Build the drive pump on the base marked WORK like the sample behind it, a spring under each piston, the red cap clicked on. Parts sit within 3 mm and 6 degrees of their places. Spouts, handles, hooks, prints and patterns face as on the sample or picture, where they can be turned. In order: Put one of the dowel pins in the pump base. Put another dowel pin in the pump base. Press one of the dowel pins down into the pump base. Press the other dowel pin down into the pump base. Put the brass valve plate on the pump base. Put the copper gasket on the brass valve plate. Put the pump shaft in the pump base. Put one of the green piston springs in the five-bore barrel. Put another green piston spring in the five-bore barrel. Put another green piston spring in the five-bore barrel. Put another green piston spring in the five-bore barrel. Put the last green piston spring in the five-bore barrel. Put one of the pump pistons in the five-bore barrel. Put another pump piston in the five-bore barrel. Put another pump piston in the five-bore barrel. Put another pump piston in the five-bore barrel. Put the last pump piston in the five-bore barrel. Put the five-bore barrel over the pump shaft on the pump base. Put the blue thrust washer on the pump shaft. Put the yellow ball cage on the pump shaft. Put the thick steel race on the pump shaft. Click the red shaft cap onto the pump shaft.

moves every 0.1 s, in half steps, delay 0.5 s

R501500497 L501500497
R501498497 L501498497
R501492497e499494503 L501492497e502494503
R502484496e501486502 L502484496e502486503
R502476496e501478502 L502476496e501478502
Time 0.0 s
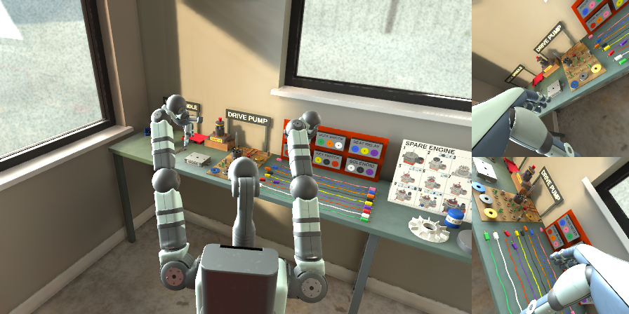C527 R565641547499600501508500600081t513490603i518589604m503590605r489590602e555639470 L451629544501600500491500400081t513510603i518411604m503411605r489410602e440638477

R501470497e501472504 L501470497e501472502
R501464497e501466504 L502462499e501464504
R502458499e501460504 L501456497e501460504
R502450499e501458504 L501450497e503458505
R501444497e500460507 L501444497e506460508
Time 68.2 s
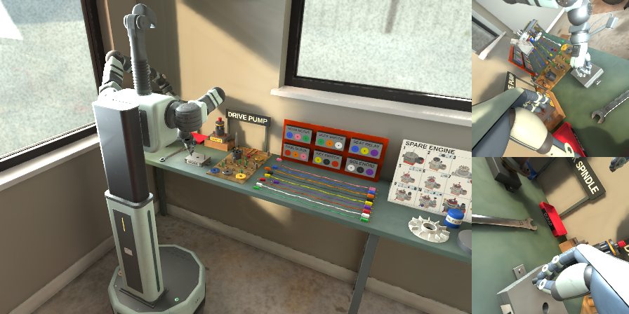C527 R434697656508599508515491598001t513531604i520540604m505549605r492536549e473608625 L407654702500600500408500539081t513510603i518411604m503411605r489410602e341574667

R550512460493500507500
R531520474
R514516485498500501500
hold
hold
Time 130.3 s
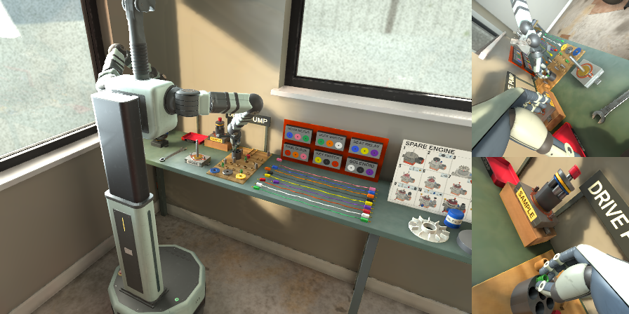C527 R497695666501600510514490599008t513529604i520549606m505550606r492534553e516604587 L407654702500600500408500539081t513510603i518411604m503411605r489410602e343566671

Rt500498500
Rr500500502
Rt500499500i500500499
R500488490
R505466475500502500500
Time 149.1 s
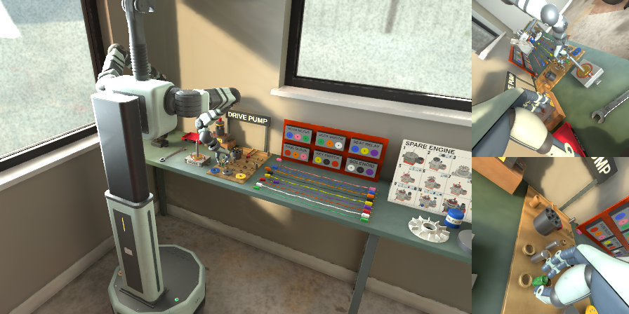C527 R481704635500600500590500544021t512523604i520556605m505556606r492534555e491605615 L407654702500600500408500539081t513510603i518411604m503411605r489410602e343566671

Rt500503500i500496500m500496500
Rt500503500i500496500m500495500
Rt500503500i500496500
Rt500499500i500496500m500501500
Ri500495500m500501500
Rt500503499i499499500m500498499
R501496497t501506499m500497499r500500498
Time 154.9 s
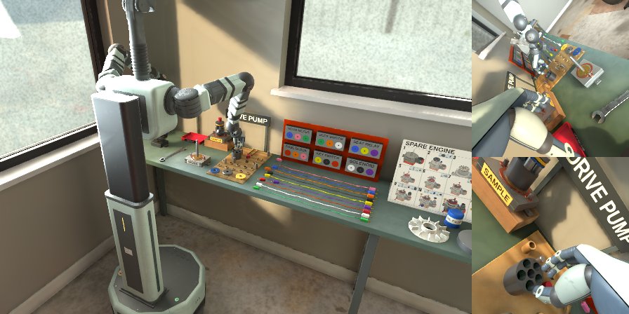C527 R501690659501600503542497591023t512522604i520557606m505557605r492534555e505584602 L407654702500600500408500539081t513510603i518411604m503411605r489410602e343566671

R483520482
hold
R499498498
hold
R499502498
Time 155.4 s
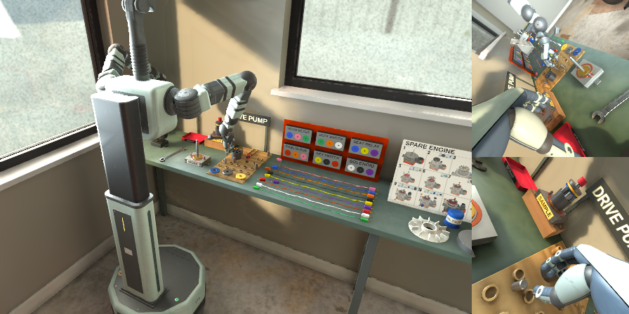C527 R486693646500600501517499599023t512522604i520557606m505557605r492534555e508582598 L407654702500600500408500539081t513510603i518411604m503411605r489410602e343566671

R499512498501498502500
R497522499
R499526498
R497522499500500500500
R499518498
R499514498
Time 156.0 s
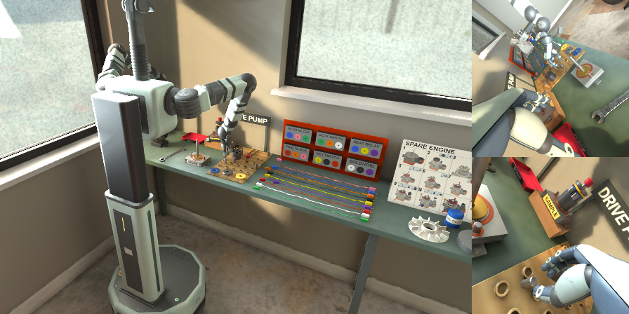C527 R485695644500600502515499599023t512522604i520557606m505557605r492534555e508584599 L407654702500600500408500539081t513510603i518411604m503411605r489410602e343566671

R498508497
R499502498
hold
hold
Rt500504500i499496500m500496500
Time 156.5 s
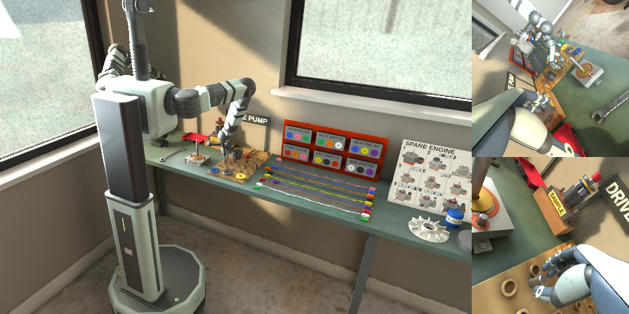C527 R484701645499600502514499599023t512522604i520557606m505557605r492534555e508590600 L407654702500600500408500539081t513510603i518411604m503411605r489410602e343566671

Rt500505500i499494500m500495500
Rt500505500i500494500m500495500
Rt500504500i500494500m500494500
Rt500504500i500494500m500495500
Ri500494500m500494500
Rt500503499i500498499m500498499
R501500497t501505498r500500499
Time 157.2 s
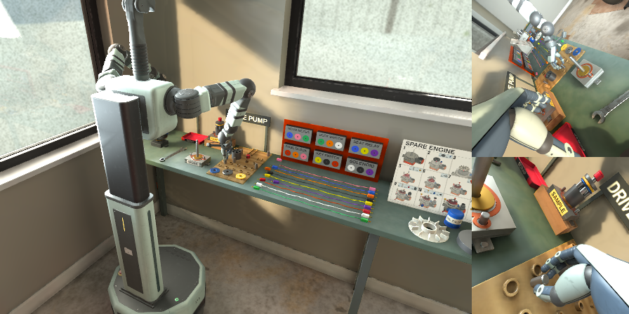C527 R484702645499600502514499599017t512525604i520554606m505554605r492534555e507591601 L407654702500600500408500539081t513510603i518411604m503411605r489410602e343566671

R502486499i499499499r500500498
R506460501e509470484
R520438515t500504499r500500498
R544434535
R560444551
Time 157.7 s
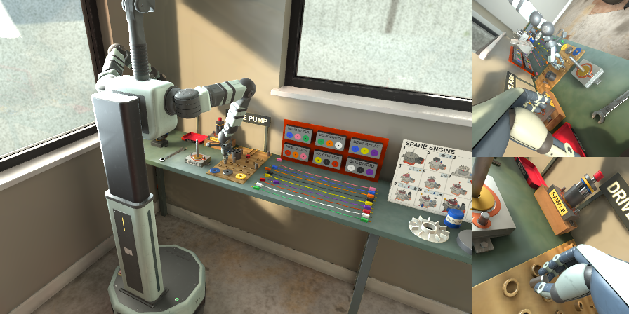C527 R484701645499600502514499599009t512526605i520548606m505549606r492534555e507591601 L407654702500600500408500539081t513510603i518411604m503411605r489410602e343566671

R565462555
R553486546
R536508531
R519514516
R506508505
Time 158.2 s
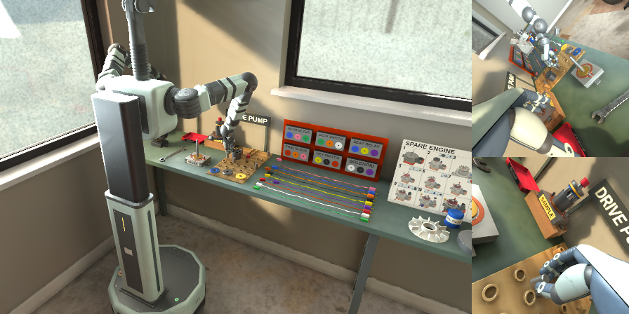C527 R489691648499600502514498599010t513527604i520549606m505550606r492534553e509582597 L407654702500600500408500539081t513510603i518411604m503411605r489410602e343566671

hold
hold
hold
R499502498504500499500
R499504498506500501500
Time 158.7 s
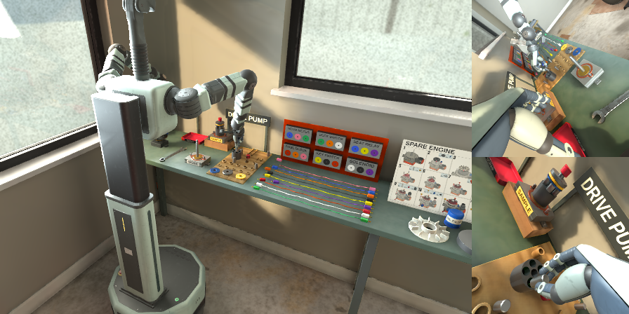C527 R501689659499600501514499599010t513527604i520549606m505550606r492534552e508581598 L407654702500600500408500539081t513510603i518411604m503411605r489410602e343566671

R498506497
R499506498
R499508498
R499508498
R499512498
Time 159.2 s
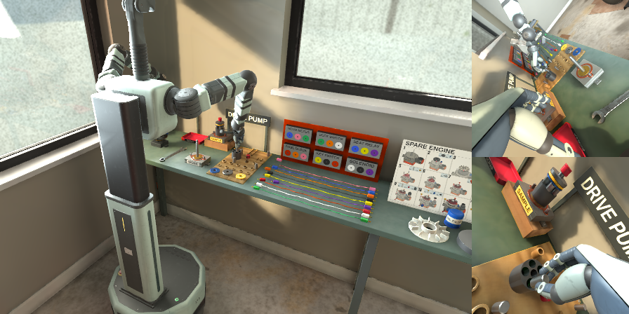C527 R501689659499600503514497599010t513527604i520549606m505550606r492534552e508581598 L407654702500600500408500539081t513510603i518411604m503411605r489410602e343566671

R499516498
R501512497
R501504497
hold
hold
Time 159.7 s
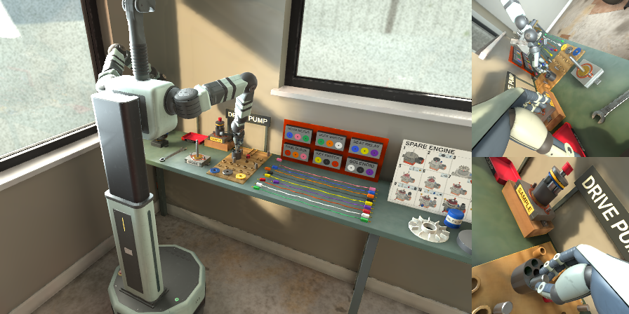C527 R500691659499600504514496599010t513527604i520549606m505550606r492534552e509583598 L407654702500600500408500539081t513510603i518411604m503411605r489410602e343566671

Rt500502500i500499500
Rt501500500i500499500m500499500
Rt500499500i500501500m500501500
hold
Rt500499500i500502500m500502500
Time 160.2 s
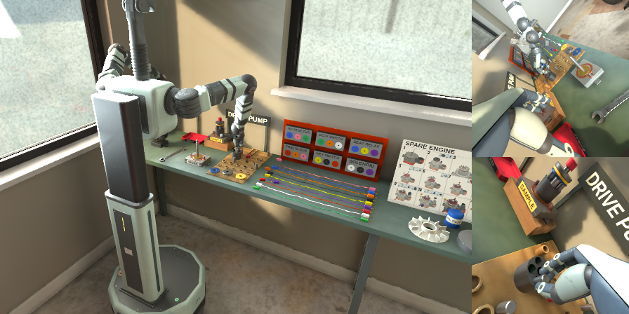C527 R501694659499600504514496599010t513527604i520549606m505550606r492534552e508586599 L407654702500600500408500539081t513510603i518411604m503411605r489410602e343566671

Rt500499500i500502500m500502500
Rt500495500i500505500m500505500
Ri500507500m500506500r500500502
Rt500497500
Ri500502500r500500502
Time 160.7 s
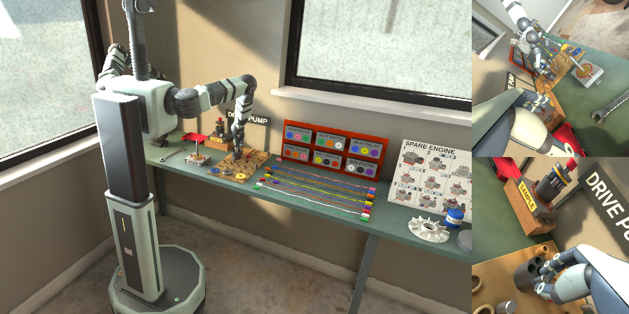C527 R501694659499600504514496599012t513526605i520550606m505551606r492534552e508586599 L407654702500600500408500539081t513510603i518411604m503411605r489410602e343566671

hold
Ri500500499r500500501
R501486502500498500500
R505464511500494500500
R513458525499486498500
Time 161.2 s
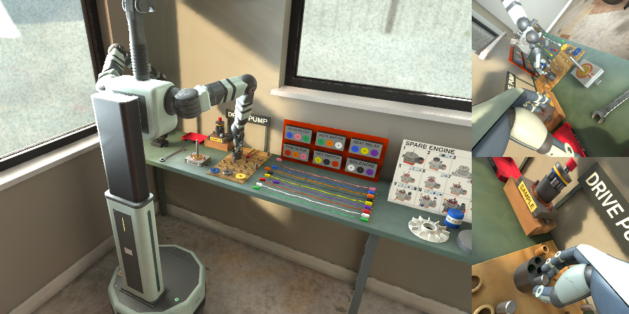C527 R501694659499600504514496599023t513521605i520557606m505557606r492534554e508586599 L407654702500600500408500539081t513510603i518411604m503411605r489410602e343566671

R521472544499476498500
R524494556497466499500
R525510561497462499500
R520524550497468499500
R512536531500476500500
R503534512500486500500
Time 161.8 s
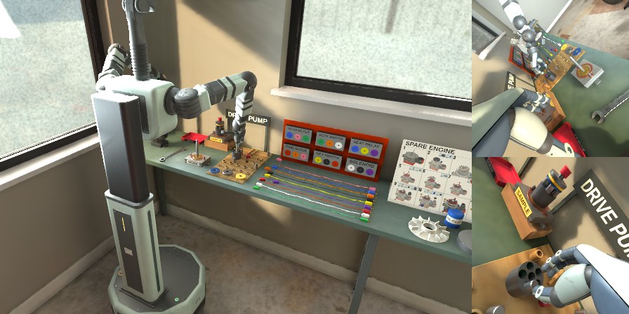C527 R502688662499600504509496599024t513521605i520557605m505558606r492534555e508582598 L407654702500600500408500539081t513510603i518411604m503411605r489410602e343566671

R501518502
hold
hold
hold
R499510498
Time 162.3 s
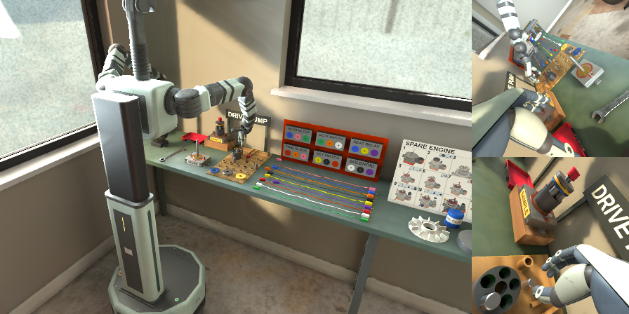C527 R507692675499600501482499598024t513521605i520557605m505558606r492534555e504591605 L407654702500600500408500539081t513510603i518411604m503411605r489410602e343566671

R500522500
R499528498
R501522497
R499518496
R499512498
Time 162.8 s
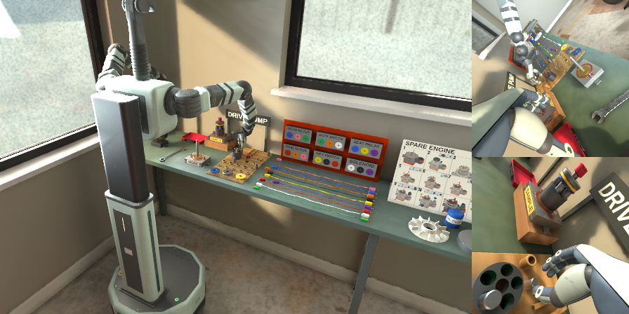C527 R508694675499600501479499598024t513521605i520557605m505558606r492534555e503594606 L407654702500600500408500539081t513510603i518411604m503411605r489410602e343566671

hold
R499500498
hold
hold
hold
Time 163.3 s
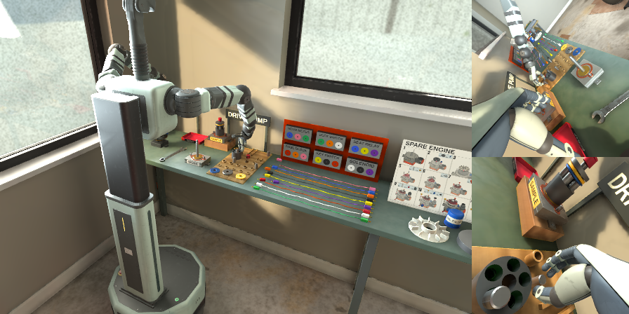C527 R508700675499600501479499598024t513521605i520557605m505558606r492534555e502600606 L407654702500600500408500539081t513510603i518411604m503411605r489410602e343566671

Rt500502500i500499500m500497499
Rt500506500i500496500m500494499
hold
Rt500505500i500496500m500495500
Rt500505500i500496500m500496500
Rt500505500i500496500m500495500
Rt500500499i500496500m500501500
Rt500499499i500495500m500501499
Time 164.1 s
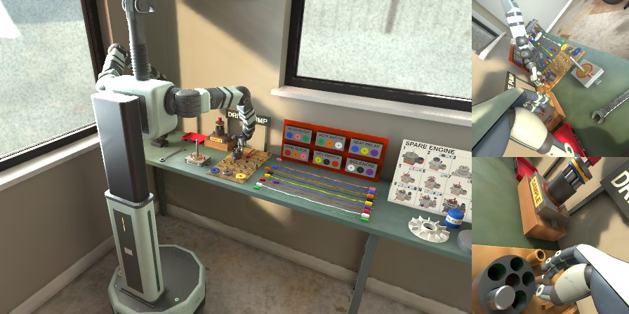C527 R508701675499600501479499598017t513525605i520555605m505554605r492534555e502601607 L407654702500600500408500539081t513510603i518411604m503411605r489410602e343566671

Rt500506499i499499500m500497499
Rt500508498r500500499
R499494498t501507499r500500498
R499476496i500499499
R497452492i500498499r500500498
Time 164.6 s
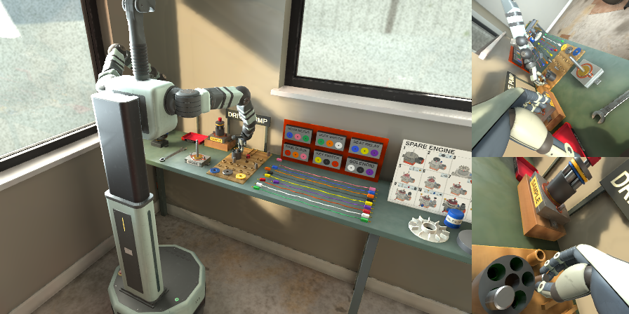C527 R508701675499600501479499598011t513527605i520550605m505551606r492534555e502601607 L407654702500600500408500539081t513510603i518411604m503411605r489410602e343566671

R494432477t500505499e520436479
R491424458e522420468
R486440441e521432466
R486466437e517454469
R489502456
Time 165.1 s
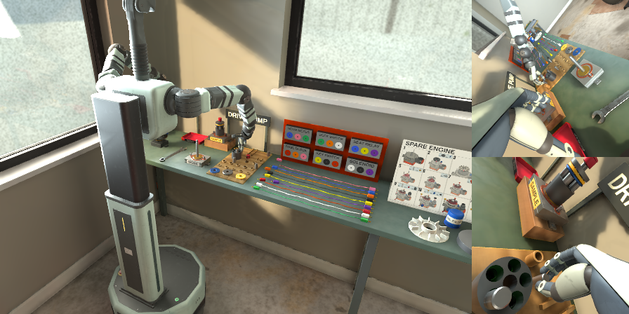C527 R508699675499600501479499598009t513529605i520551605m506550606r492534553e503599606 L407654702500600500408500539081t513510603i518411604m503411605r489410602e343566671

R495524482
R498524494
hold
R499498498
hold
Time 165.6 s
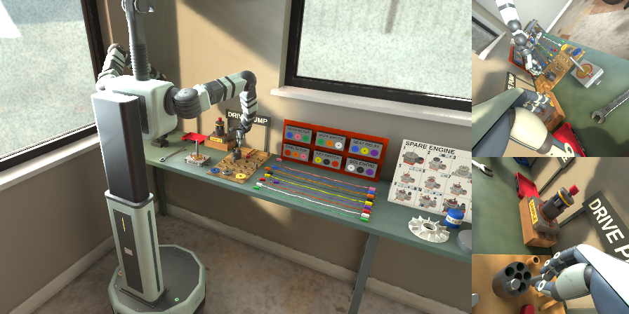C527 R505685664499600502480498598009t513529605i520551605m506550606r492534552e508582599 L407654702500600500408500539081t513510603i518411604m503411605r489410602e343566671

hold
hold
R501500497503500498500
R499502496505500494500
R500504493
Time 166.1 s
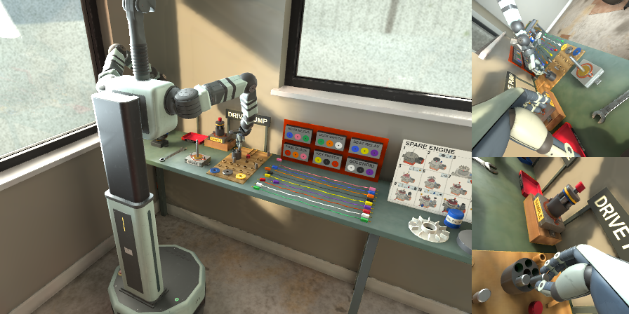C527 R504689663499600501479499598009t513529605i520551605m506550606r492534552e508584598 L407654702500600500408500539081t513510603i518411604m503411605r489410602e343566671

R499506496503500498500
R501508497
R499508498
R499512498
R499518498
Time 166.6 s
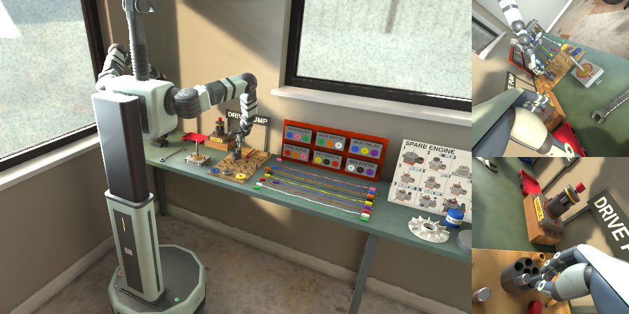C527 R504689662502600503479497598009t513529605i520551605m506550606r492534552e508584598 L407654702500600500408500539081t513510603i518411604m503411605r489410602e343566671

R499514498
hold
hold
hold
Rt500502499i500499500m500498499
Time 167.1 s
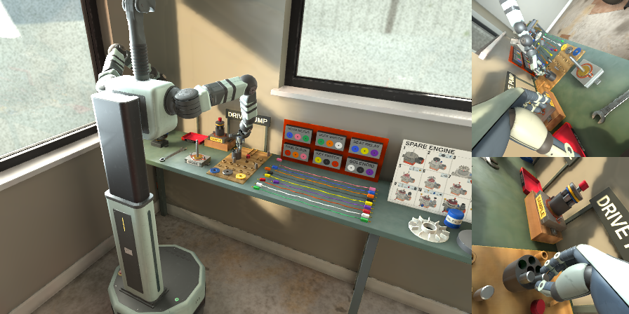C527 R505692662502600504480496598009t513529605i520551605m506550606r492534552e509586598 L407654702500600500408500539081t513510603i518411604m503411605r489410602e343566671

Rt500501500i500499500m500499500
Rt500499500i500501500m500501500
hold
Rt500499500i500502500m500502500
Rt500499500i500502500m500502500
Rt500495500i500505500m500505500
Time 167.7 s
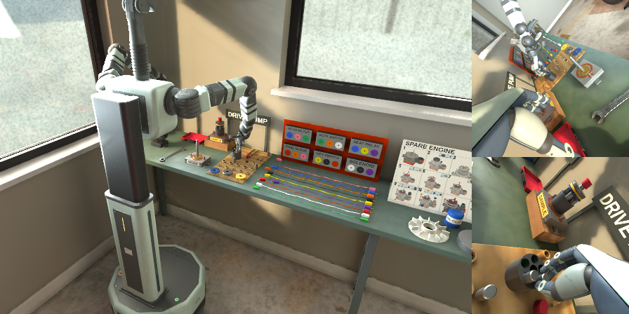C527 R505694662502600504480496598010t513529605i520551605m506550606r492534552e508588599 L407654702500600500408500539081t513510603i518411604m503411605r489410602e343566671

Rt500494500i500506500m500505500r500500502
Ri500503500
Rr500500502
Rt500499499m500500499r500500502
hold
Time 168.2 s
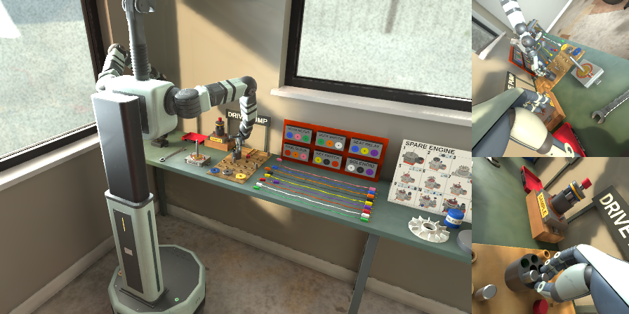C527 R505694662502600504480496598013t513527605i520553606m506552606r492534552e508588599 L407654702500600500408500539081t513510603i518411604m503411605r489410602e343566671

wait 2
R497486495500504500500
R497466492500508500500
R494458487500518500500
R491470480500530500500
R487482477499536503500
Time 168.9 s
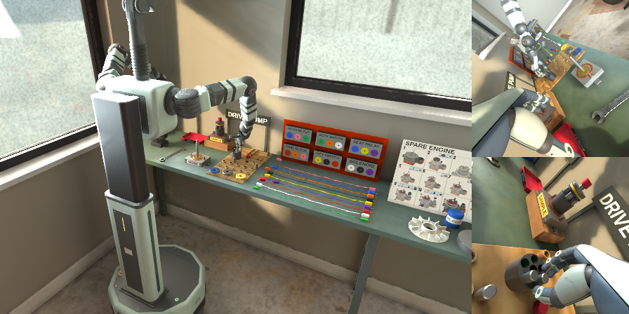C527 R505694662502600504480496598023t513521604i520557606m506557605r492534556e508588599 L407654702500600500408500539081t513510603i518411604m503411605r489410602e343566671

R487490477499538503500
R488492479500540500500
R488494479500540500500
R489494481498538501500
R489496481498538501500e494502509
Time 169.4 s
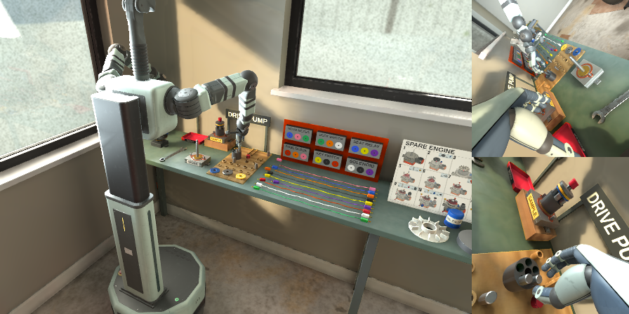C527 R503687659502600504496496600024t513521604i520557606m506557605r492534556e509581597 L407654702500600500408500539081t513510603i518411604m503411605r489410602e343566671

R488498479500538500500
R490502478501540502500
R492506481499540503500
R491510484498540501500
R490516485498540501500
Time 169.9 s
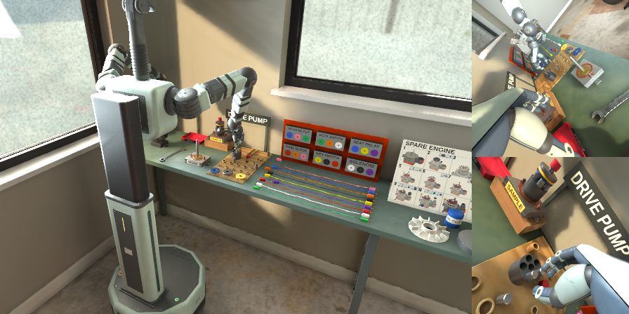C527 R500686654501600502530497595024t513521604i520557606m506557605r492534556e508577597 L407654702500600500408500539081t513510603i518411604m503411605r489410602e343566671

R492520488500540500500
R495526489500536500500
R497532492501530502500
R498528494501522502500
R499516496500512500500
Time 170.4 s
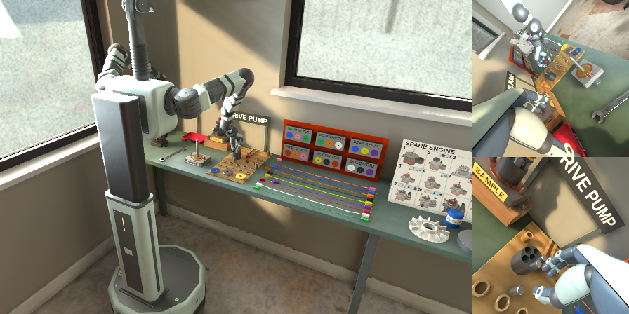C527 R498688650500600501561499579024t513521604i520557606m506557605r492534556e505579601 L407654702500600500408500539081t513510603i518411604m503411605r489410602e343566671

hold
hold
hold
R501510497
R501522497
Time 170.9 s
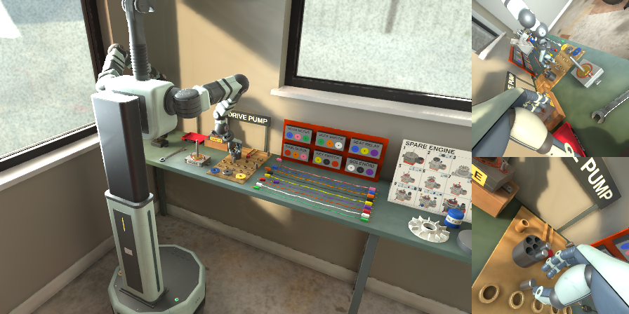C527 R497695648499600502580500560024t513521604i520557606m506557605r492534556e500588608 L407654702500600500408500539081t513510603i518411604m503411605r489410602e343566671

R499528498
R499524498
R499518498
R499514496
hold
hold
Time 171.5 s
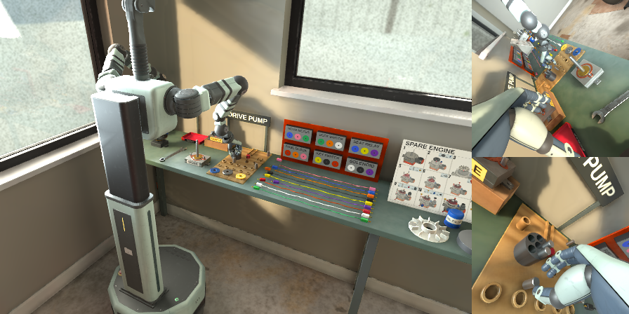C527 R497697648500600501581500559024t513521604i520557606m506557605r492534556e499590610 L407654702500600500408500539081t513510603i518411604m503411605r489410602e343566671

hold
Rt500503500i500496500m500497500
Rt500504500i500494500m500495500
Rt500504500i500494500
Rt500504500i500494500m500495500
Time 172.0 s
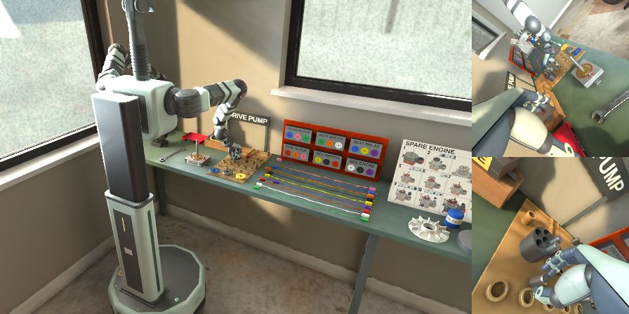C527 R497702648500600501580499559024t513521604i520557606m506557605r492534556e498594611 L407654702500600500408500539081t513510603i518411604m503411605r489410602e343566671

Rt500503500i500494500m500495500
Rt500503500i500494499m500495500
Rt500499500i499499499m500495500
Rt500501500i499498499m500499500
Rt500505499i499497499r500500499
R499500498r500500498
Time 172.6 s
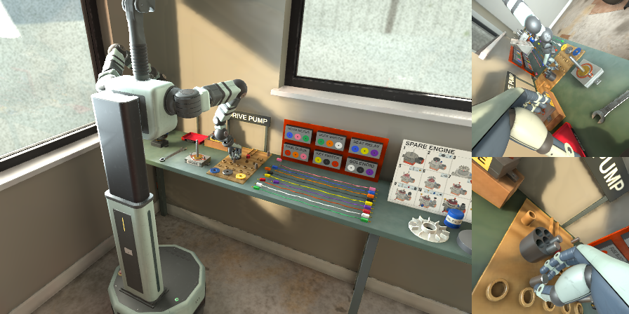C527 R497702648500600501580499559013t513525604i520551606m506552605r492534556e498594610 L407654702500600500408500539081t513510603i518411604m503411605r489410602e343566671

R500486500m500499499r500500497
R500462500500498500500
R505432507500494500500
R507412517500488500500r500500499e518432473
R513414540500484500500
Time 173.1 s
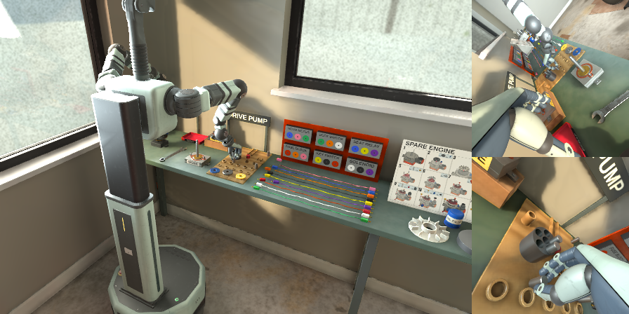C527 R497702648500600501580499559010t513525605i520548605m506548606r492534555e498594610 L407654702500600500408500539081t513510603i518411604m503411605r489410602e343566671

R518436565500482500500
R520470576500484500500
R517504571500486500500
R513530547500490500500
R506540520
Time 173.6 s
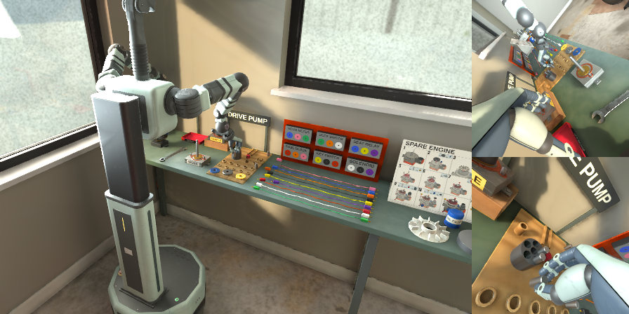C527 R497690650500600501578500563010t512526605i520548605m506548605r492534552e500584607 L407654702500600500408500539081t513510603i518411604m503411605r489410602e343566671

R501532502
R499516496
hold
hold
hold
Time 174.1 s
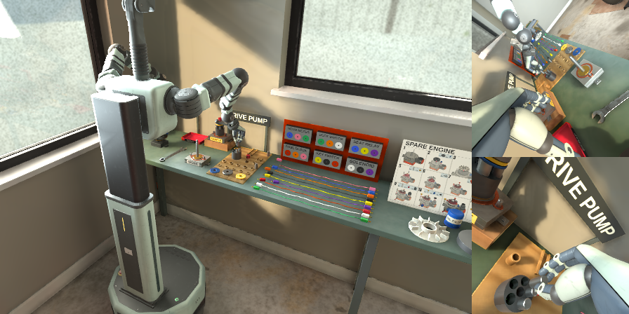C527 R502685667500600501569500573010t512526605i520548605m506548605r492534552e499582608 L407654702500600500408500539081t513510603i518411604m503411605r489410602e343566671

R500502500499500503500
R501502502499500506500
R502504499
R501506497
R501508497
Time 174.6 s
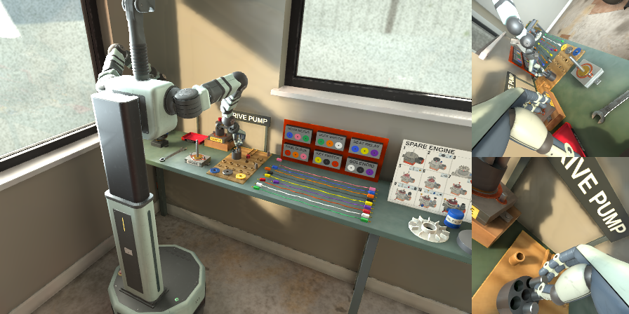C527 R502689667500600501568499573010t512526605i520548605m506548605r492534552e498585609 L407654702500600500408500539081t513510603i518411604m503411605r489410602e343566671

R500508500
R499512498
R499516496
R501512497
hold
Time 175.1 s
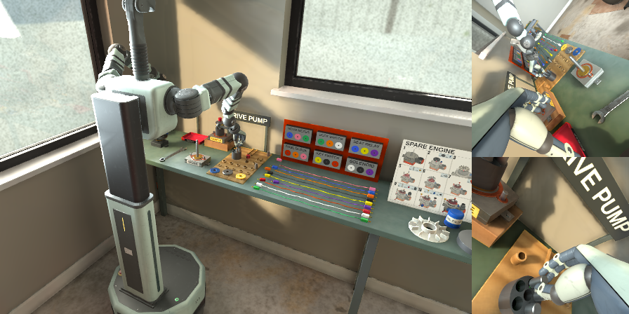C527 R502691668497600501568501573010t512526605i520548605m506548605r492534552e499586609 L407654702500600500408500539081t513510603i518411604m503411605r489410602e343566671

R499500498
hold
hold
hold
Rt501502500i500499500
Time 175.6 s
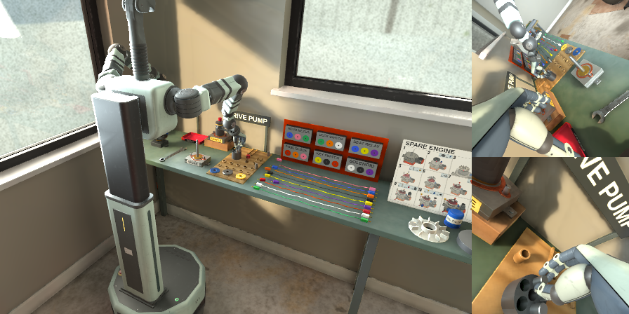C527 R503694668497600501568501573010t512526605i520548605m506548605r492534552e498589610 L407654702500600500408500539081t513510603i518411604m503411605r489410602e343566671

Rt501500500i500499500m500499500
Rt500499500i500501500m500501500
hold
R501498497t500499500i500502500m500502500
Rt500499500m500502500
Rt500495500i500505500m500505500
Ri500508500m500507500r500500502
